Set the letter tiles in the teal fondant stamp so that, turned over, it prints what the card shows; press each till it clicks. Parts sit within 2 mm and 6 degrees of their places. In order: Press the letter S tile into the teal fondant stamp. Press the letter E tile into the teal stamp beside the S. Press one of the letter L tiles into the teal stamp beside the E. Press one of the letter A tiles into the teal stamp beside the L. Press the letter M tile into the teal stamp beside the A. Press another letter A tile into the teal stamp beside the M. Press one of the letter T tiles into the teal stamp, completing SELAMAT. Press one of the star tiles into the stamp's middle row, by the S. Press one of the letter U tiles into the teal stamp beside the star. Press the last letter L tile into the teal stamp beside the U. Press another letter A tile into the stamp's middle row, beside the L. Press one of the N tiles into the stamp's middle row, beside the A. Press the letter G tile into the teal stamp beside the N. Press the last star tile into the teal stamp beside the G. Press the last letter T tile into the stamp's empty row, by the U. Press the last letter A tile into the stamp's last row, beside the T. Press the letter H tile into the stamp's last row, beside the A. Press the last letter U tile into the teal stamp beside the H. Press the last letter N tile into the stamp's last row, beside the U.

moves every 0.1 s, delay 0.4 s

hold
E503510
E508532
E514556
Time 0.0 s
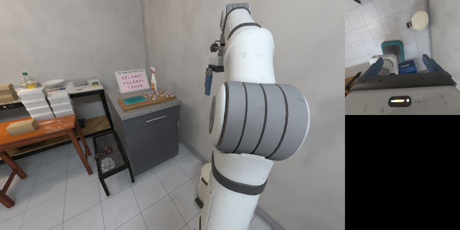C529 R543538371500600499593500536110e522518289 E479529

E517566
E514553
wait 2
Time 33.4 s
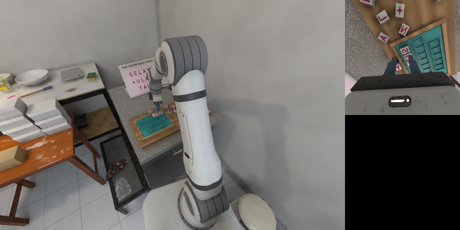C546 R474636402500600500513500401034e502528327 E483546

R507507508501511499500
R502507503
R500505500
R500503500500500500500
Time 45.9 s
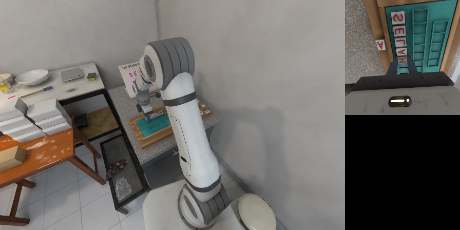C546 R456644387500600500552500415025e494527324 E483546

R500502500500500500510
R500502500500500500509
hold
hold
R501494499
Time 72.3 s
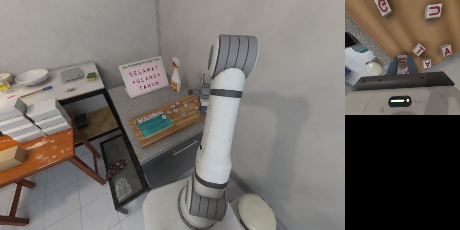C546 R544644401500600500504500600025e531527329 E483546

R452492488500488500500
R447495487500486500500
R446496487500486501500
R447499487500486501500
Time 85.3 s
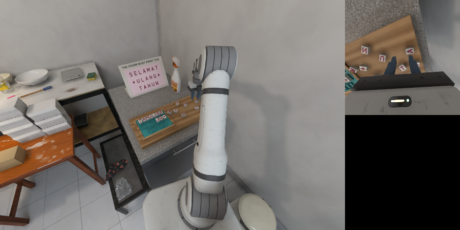C546 R537636428499600499596501529034e529538343 E483546

hold
hold
hold
R499506500
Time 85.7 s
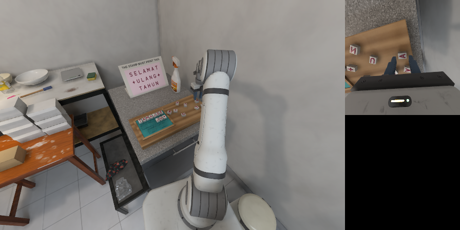C546 R541639431500600500593500537034e531541346 E483546

R499512500
R500513501
R500511501
R500507500
R500503499500500500466
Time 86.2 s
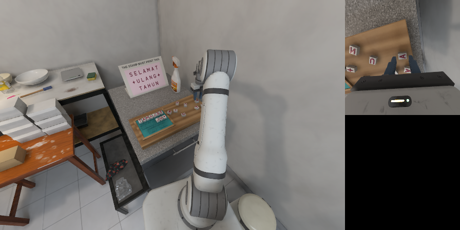C546 R541640431500600500593500537034e530541347 E483546

hold
hold
hold
R500498500
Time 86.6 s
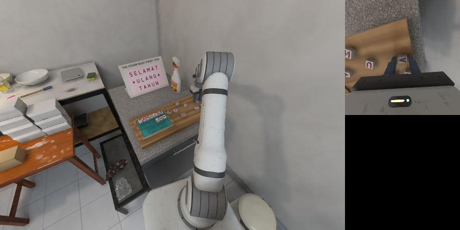C546 R541645431500600500593500537034e531543348 E483546

R500489500
R499479499500501500500
R491475493500505500500
R480477486500511500500
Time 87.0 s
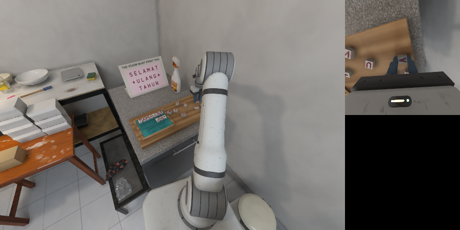C546 R541645430500600500593500537025e531543348 E483546

R466484476499518500500
R455491468499524500500
R450496465500527500500
R449497464500528501500
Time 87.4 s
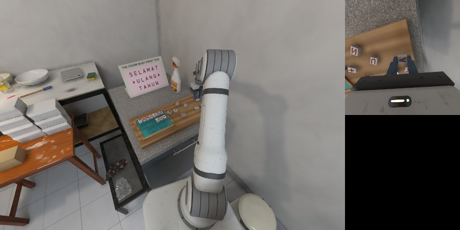C546 R539638429500600500594500534025e530539345 E483546

R450498465500528501500
R450499465499528501500
R449500464499528501500
R449501464500528500500
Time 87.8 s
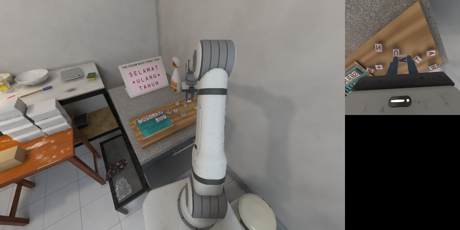C546 R522633417501600500600499501025e522530335 E483546

R450502465500528500500
R450503466500528501500
R452504467500527501500
R455505468499525501500
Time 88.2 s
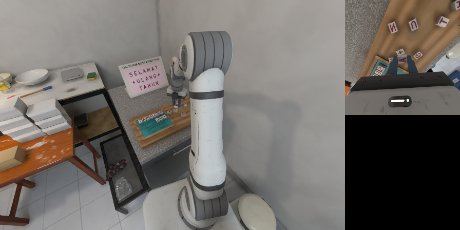C546 R500633402500600499592499460025e513524324 E483546

R466507476499519501500
R479508486500512501500
R490508494500506501500
R497507498
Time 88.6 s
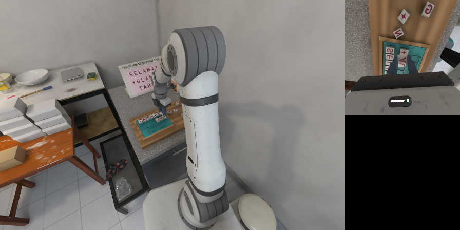C546 R478634387501600500568499427025e506521316 E483546

hold
hold
R500500500
hold
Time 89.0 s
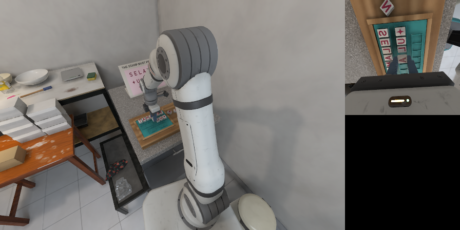C546 R468637380500600500552500414025e502521314 E483546

R500501500
R500505500
R500509500
R500510500
R500509500
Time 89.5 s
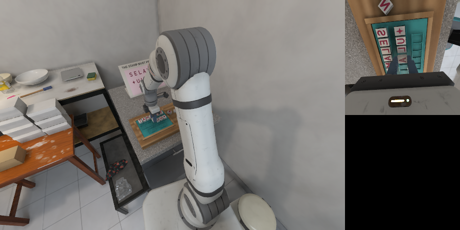C546 R468639380500600499552499414025e502521315 E483546

R500511500
R500513500
R500512500
R500511500
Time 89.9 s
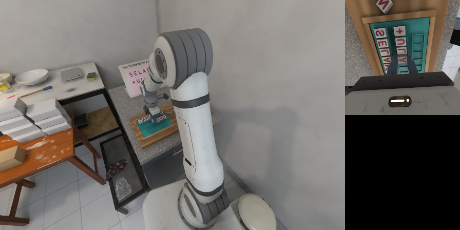C546 R468642380500600499552499414025e501522316 E483546

R500507500
R500503500
R500502500
hold
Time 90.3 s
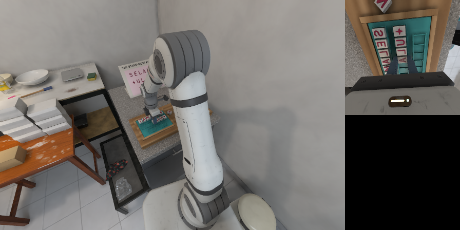C546 R467644380500600500552500414025e500523318 E483546

hold
R500502500500500500510
R500502500500500500509
hold
hold
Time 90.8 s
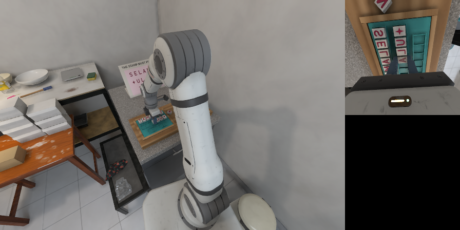C546 R468643380500600500552500414025e500523317 E483546

R500494500
R500484500
R504479503500497500500
R511482510500491500500
